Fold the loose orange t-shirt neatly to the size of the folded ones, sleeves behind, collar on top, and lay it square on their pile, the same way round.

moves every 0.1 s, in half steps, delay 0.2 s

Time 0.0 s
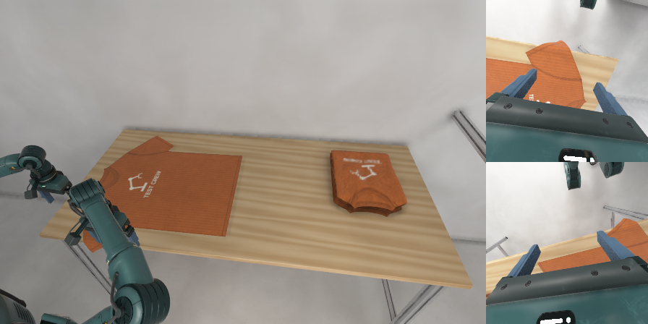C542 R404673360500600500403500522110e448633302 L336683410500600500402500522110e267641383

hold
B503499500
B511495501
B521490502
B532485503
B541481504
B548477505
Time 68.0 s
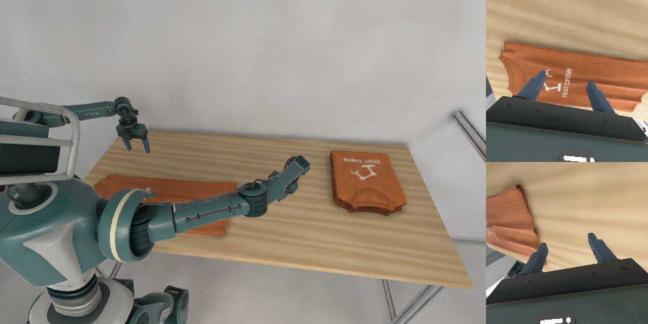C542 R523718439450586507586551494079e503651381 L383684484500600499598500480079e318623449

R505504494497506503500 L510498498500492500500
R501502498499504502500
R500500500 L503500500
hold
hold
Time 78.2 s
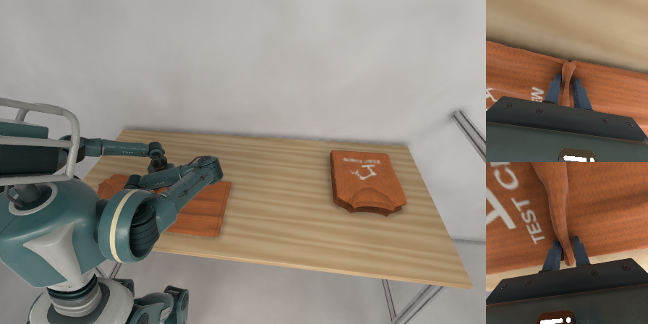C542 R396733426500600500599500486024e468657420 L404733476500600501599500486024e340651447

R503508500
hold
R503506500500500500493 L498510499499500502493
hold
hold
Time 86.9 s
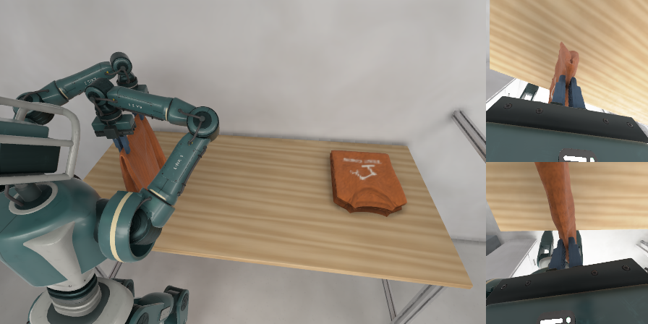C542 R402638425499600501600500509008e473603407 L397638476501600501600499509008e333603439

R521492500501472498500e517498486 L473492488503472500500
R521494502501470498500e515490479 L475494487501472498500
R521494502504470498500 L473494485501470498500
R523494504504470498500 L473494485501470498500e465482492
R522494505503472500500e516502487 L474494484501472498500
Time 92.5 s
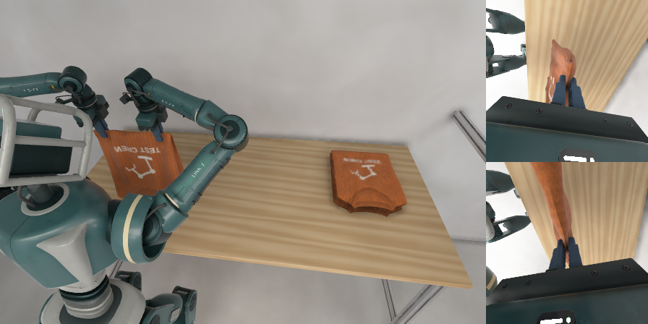C542 R431634435501599514517486597008e494602395 L381634444502599514518486597008e307587423

B501480500
B501479500
B501477500
B501475500
B501474500
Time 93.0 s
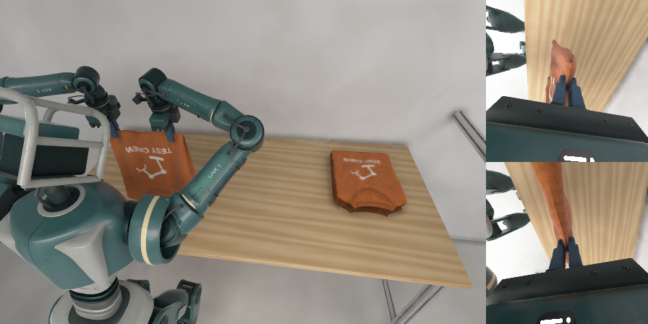C542 R442634434501599514517486597008e505602394 L391634443502599514518486597008e318587422

B501473501
B502472501
B502471500
B502470500
B501469500
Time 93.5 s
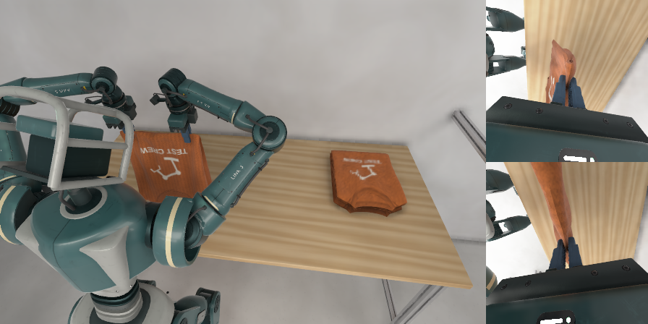C542 R456634432501599514517486598008e520602392 L406634441502599514518486597008e333587420

B501468500
B502467500
B502466501
B502465501
B502464501
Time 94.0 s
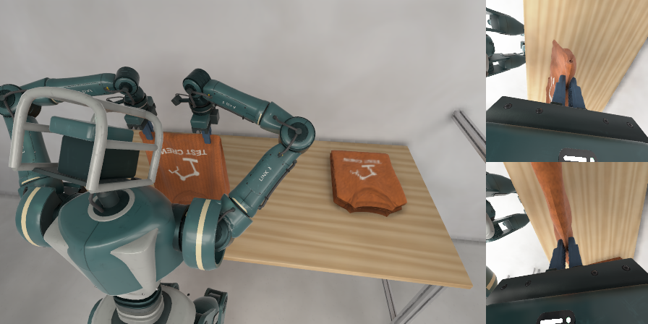C542 R474634430501599514517486598008e538602390 L423634439502599514518486597008e351587418

B502463500
B502463500
B502462500
B502461501
B502461501
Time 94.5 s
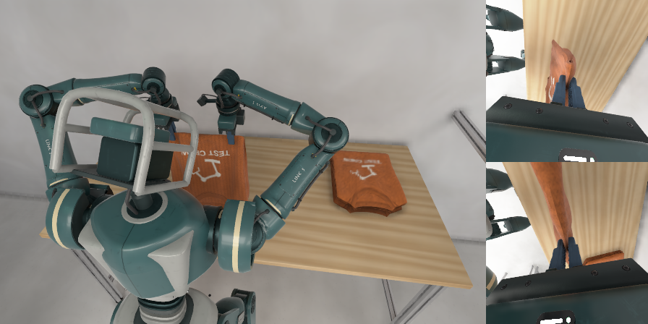C542 R494634428501599514517486598008e558602388 L443634437502599514517486597008e371587415

B502461500
B502460500
B502460500
B502460501
B502459501
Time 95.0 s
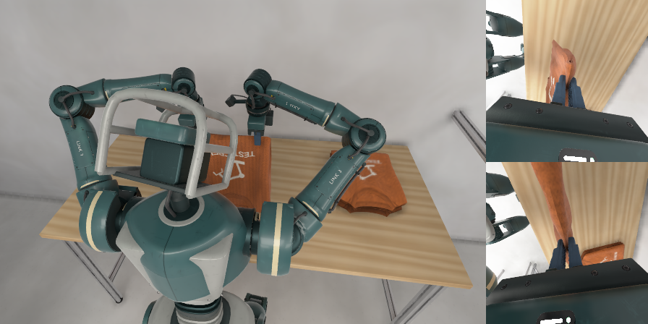C542 R515634426501599514517486598008e580602385 L465634434502599514517486598008e392587412

B502459501
B502459500
B502459500
B502459500
B502460501
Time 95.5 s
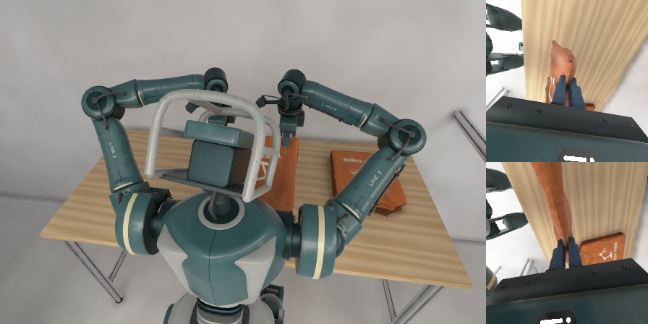C542 R537634423501599514517486598008e602602383 L487634431502599514517486598008e414587410

B502460501
B502460500
B502460500
B502460500
B502461501
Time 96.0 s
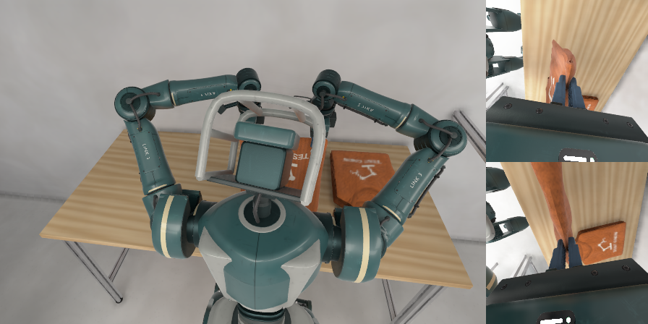C542 R559634421501599514516486598008e624602381 L509634429502599514517486598008e436587407

B502461501
B502462500
B502462500
B502463501
B502464501
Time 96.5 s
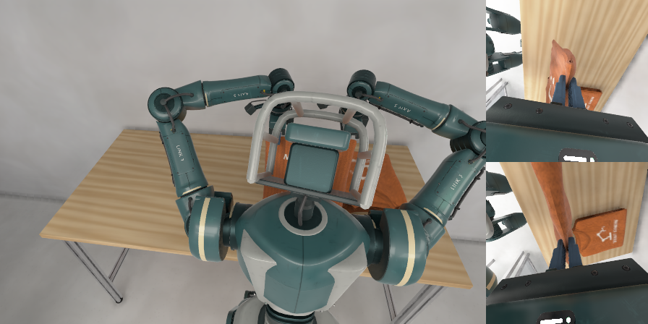C542 R580634418501599514516486598008e645602378 L530634426502599514517486598008e457587405

B502465500
B502466500
B502466500
B501467500
B501468501
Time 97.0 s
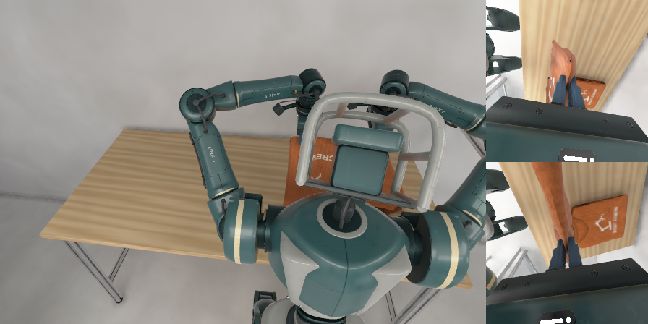C542 R600634416501599514516486598008e664602377 L549634424502599514517486598008e476587402

B502470501
B502471500
B501472500
B501473500
B501474500
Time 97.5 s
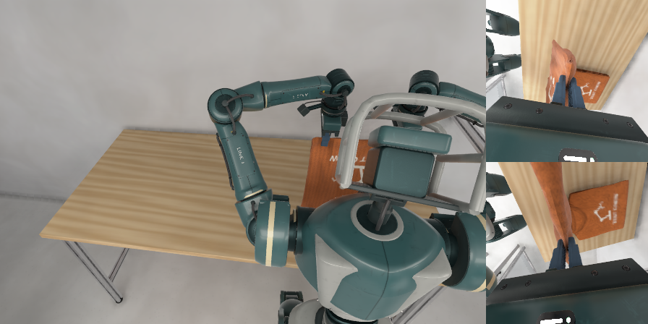C542 R616634415501599514516486598008e681602375 L566634423502599514516486598008e493587400

B502475500
B502476501
B501478501
B501480500
B501481500
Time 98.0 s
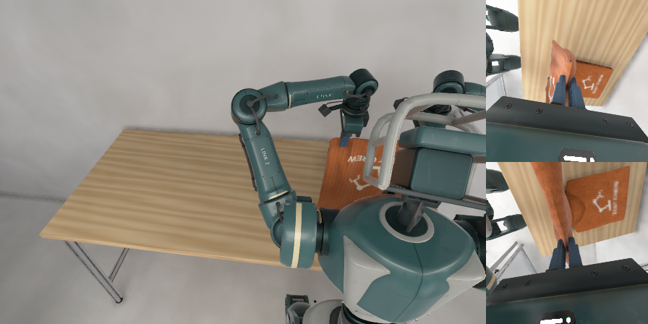C542 R630634413501599514516486598008e694602374 L579634421502599514516486598008e506587399

B501482500
B501484500
B501485500
B500487500
B500488500
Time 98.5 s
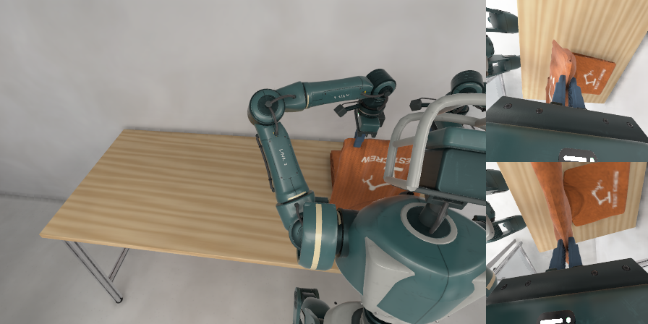C542 R640634412501599514516486598008e703602373 L589634420502599514516486598008e515587398

B500490500
B501491501
B501493500
B500495500
B500496500
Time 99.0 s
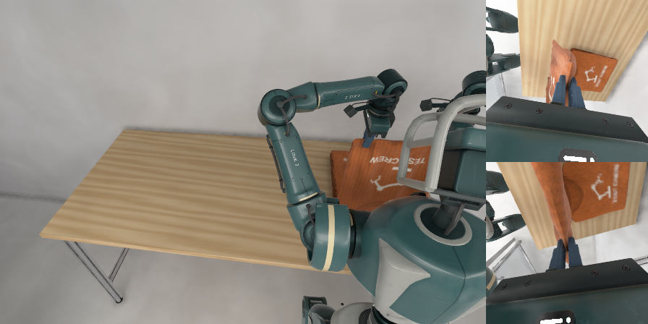C542 R645634411501599514516486598008e709602372 L595634419502599514516486598008e521587397

hold
hold
hold
hold
hold
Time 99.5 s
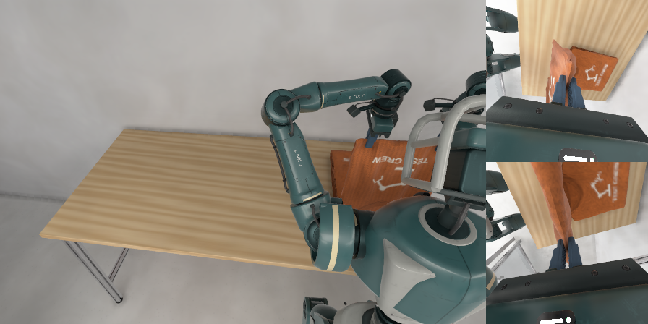C542 R647634411501599514516486598008e710602372 L596634419502599514516486598008e522587397

hold
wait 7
R501500498 L501502498
R501502496500500497500 L503504497
R504506493 L504506495
R506510492498500499500 L506508492498498499500
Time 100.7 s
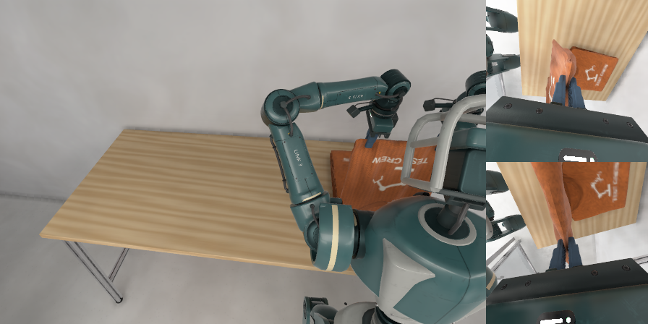C542 R647634411502599514516486598008e710602372 L596634419502599514516486598008e522587397

R509512492497500500500 L508512491
R511516491497498500500 L511516491497500500500
R511520491497498500500 L511522491
R512524492 L512524492497500500500
R512526495497500500500 L511526493497498500500
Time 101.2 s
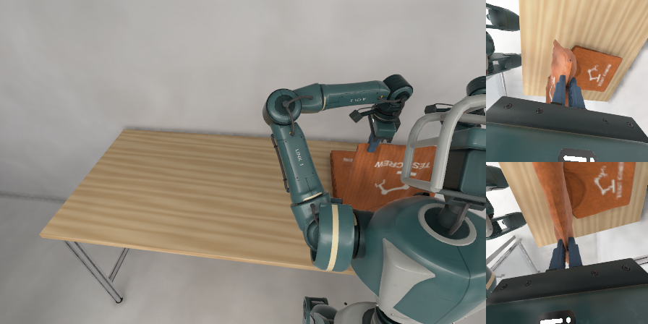C542 R649638409502599512515488598008e712605371 L599638417502599512516488598008e524587398

R510528498 L511528496497498500500
R507530504497498500500 L509530502497500500500
R506530508497498500500 L506530508
R507530514497500500500 L506530515497500500500
R506528521 L506528521
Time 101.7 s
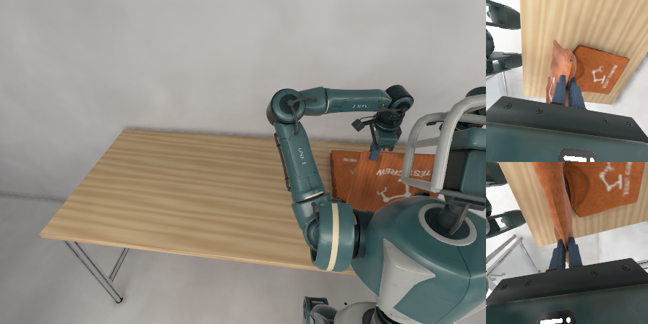C542 R652646409502600510515490598008e715609370 L601646417501599510515490598008e526589401

R508526525499500502500 L506526524
R507522526 L505522525
R505518528 L505516528
R504512529 L504512529
R504512532e492500509 L504512532
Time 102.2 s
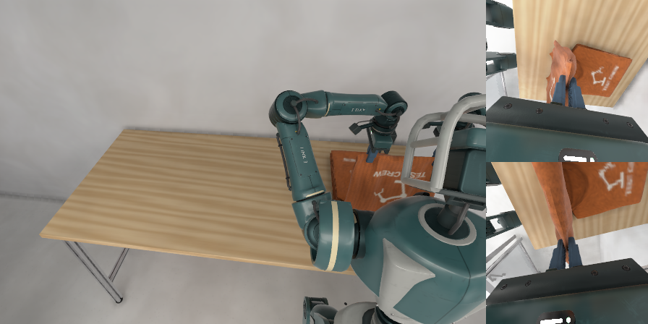C542 R653653415501600509515491598008e715613373 L603653423501600509515491598008e529593405

R506510536 L506510536
R506508536 L507508538
R506510536 L506508536
R506510539 L506510536
R506510539 L505510538
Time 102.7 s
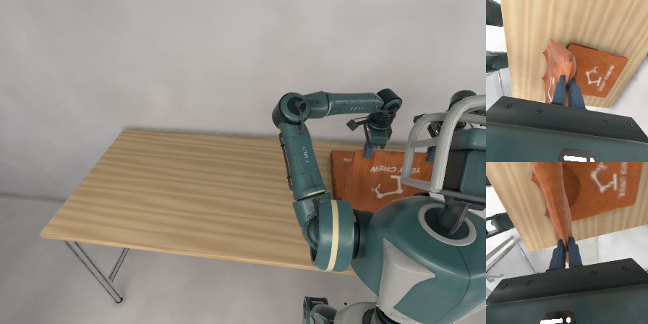C542 R655656425501600508515492598008e713614376 L604655433501600509515491598008e531596408

R506510536 L506510536
R506510534 L506512534
R505514531501500498500 L505514531
R505516531 L505516531
R504516529 L505518531
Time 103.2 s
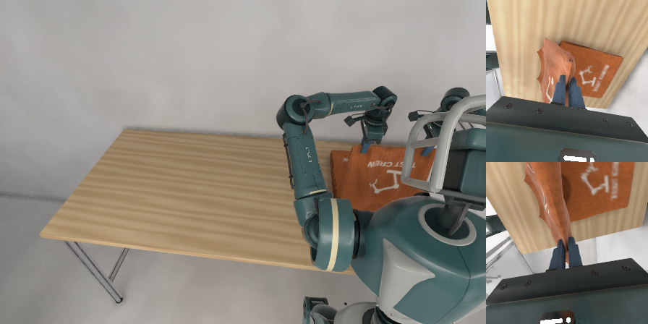C542 R656659435501600508515491598008e710616381 L606659443501600509515491598008e535600411

R505518528 L504518529503500500500
R505518528503498500500 L505518528
R504518529 L505518528
R504520527503500500500 L504518527503500500500
R503520524503500500500 L503520524
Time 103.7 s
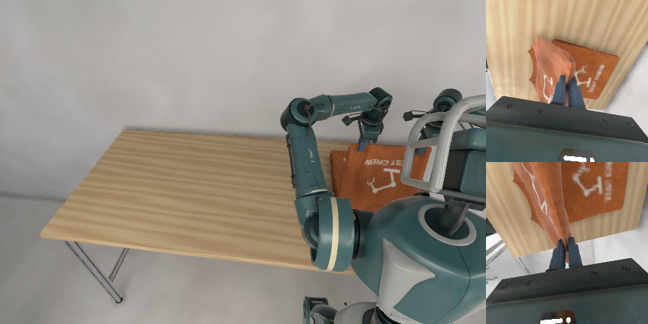C542 R658664443502600509515490598008e707619384 L607664451501600510515490598008e538604414

R503516518503500500500 L503516521503498500500
R504514517503500500500 L501514517
R504512514 L502512513501500498500
R501510511 L502510510501500498500
R499506507 L500506506
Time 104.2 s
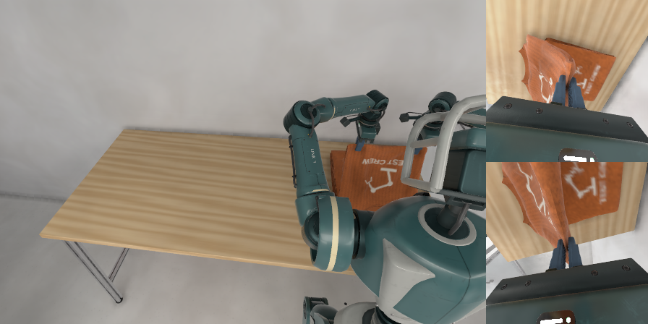C542 R659668448502599511515488598008e706621386 L608668456502599511515488598008e540607416

R500502503 L500502503
L502500501
hold
R500500500
L500500500
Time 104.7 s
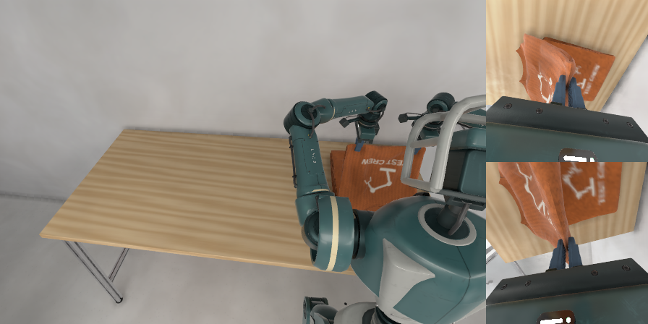C542 R659669449502599512515488598008e706622386 L608669457502599512515488598008e541607416

hold
R500500500
R500502503501500498500 L500502503
R500506506 L500506506
R501512511503500500500 L501512511503500500500
R503516518 L501516517
R503520524 L502520525
R504526529503498500500 L503526531
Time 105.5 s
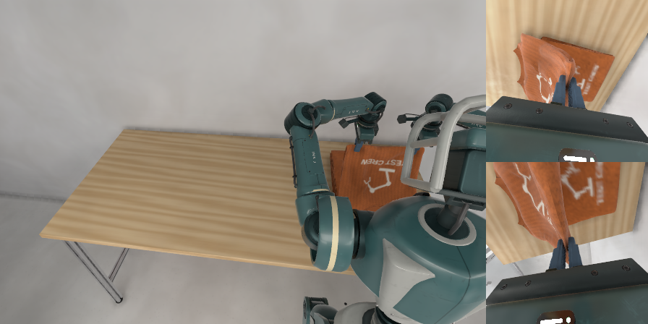C542 R659671452502599513516487598008e705623387 L608672459502599513515487598008e542609417

R504530535 L503530534503500500500
R505532538503500500500e481508516 L506532536
R505532538503500500500 L505532538503500500500
R505532538504500498500 L505532538503500500500
R506534536 L506532536
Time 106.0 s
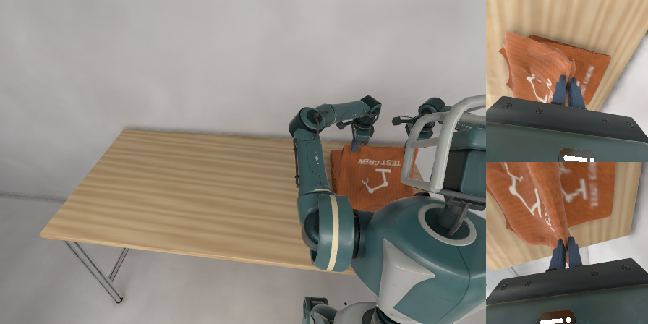C542 R660680461502599514515485598008e700626391 L609680469502599514515486598008e547615419

R506532536503500500500 L506534536504500498500
R505532538504500501500 L506532539
R505530538506498500500 L505532538
R506530536 L506532536503500500500
R505530538504500498500 L506532536506500500500
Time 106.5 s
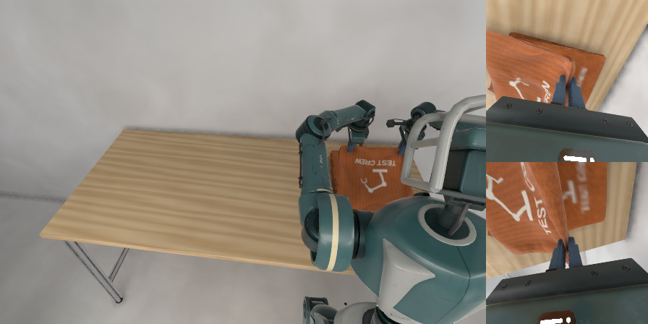C542 R661689471503599517515483597008e695631396 L611689479503599516516484597008e553624421

R505532538504500498500 L505532538
R506532536 L506530539503498500500
R507530535503500500500 L507528535504498498500
R504526532506500500500 L507526532506500500500
R504520527 L504522527
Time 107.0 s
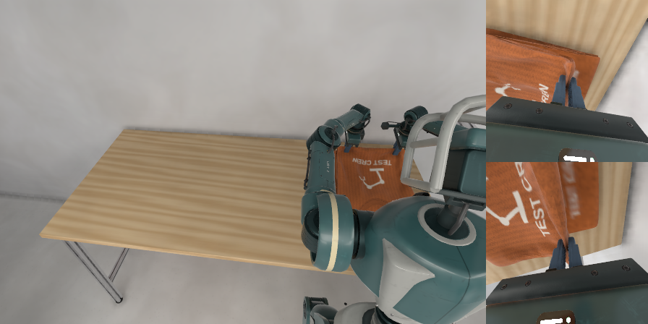C542 R663697481503598519515481597008e686638401 L612697489503598519515481597008e563634421

R503516521 L504516519
R501510514 L501510514
R501506508503500500500 L501506508
L502502504503500500500
hold
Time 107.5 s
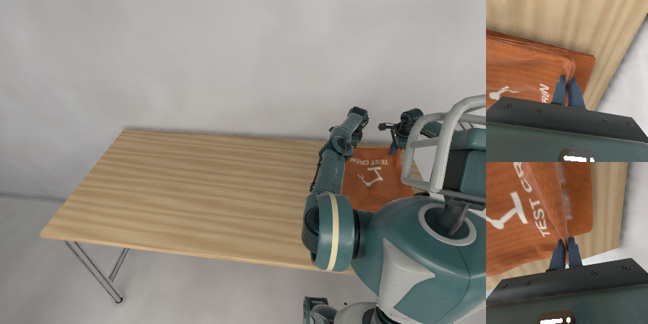C542 R663701486503598521515479597008e680641403 L613702494503598520515480597008e573642418

L499500502
L499500502
hold
hold
hold
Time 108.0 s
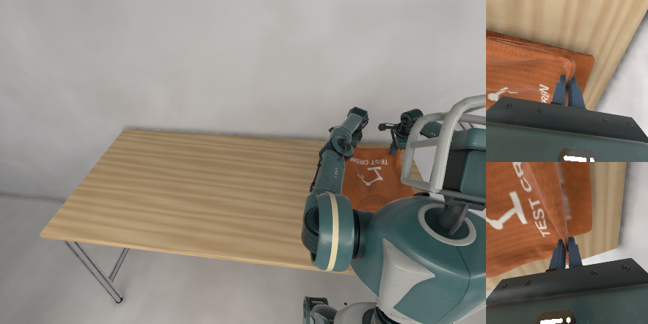C542 R664702486503598521515479596008e680641403 L613702494503598521516479596008e572641419

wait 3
R499500502500498500500 L500500503501498498500
R499502502501498498500 L500500506
R499504504504498498500 L499502507504498498500
R500506506508500499500 L502506507508500499500
R501508508511500499500 L501508511511500499500
R502508513513500498500 L501508511513500498500
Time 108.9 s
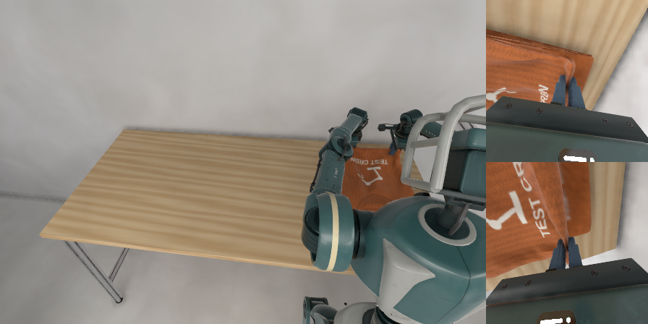C542 R663702487504597524515476596008e681641402 L613702495504597524514476596008e570641419

R501510514515500497500 L501510514515500497500
R501512514515500497500 L500510516515500497500
R503512515515498497500 L503512515515500497500
R501510517515498497500 L504512517515500497500
R501510517515500497500 L503512515515500497500
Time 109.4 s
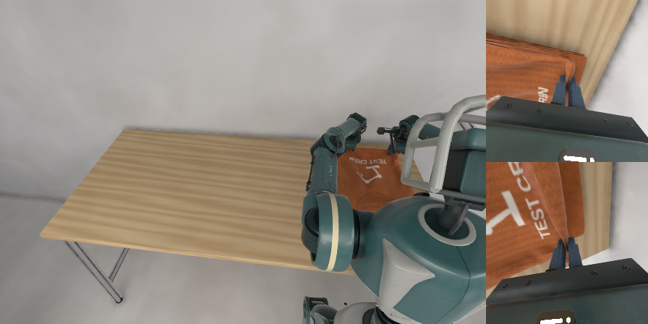C542 R664705491506593537514463592008e685642401 L614705499505593537514463592008e565639421

R503512515515500497500 L503512515514500496500
R503512515514500499500 L503510518514500496500
R503510518514500499500 L503512518515500497500
R502512520515500497500 L504512517515500497500
R500512518515500497500 L504512517514500499500
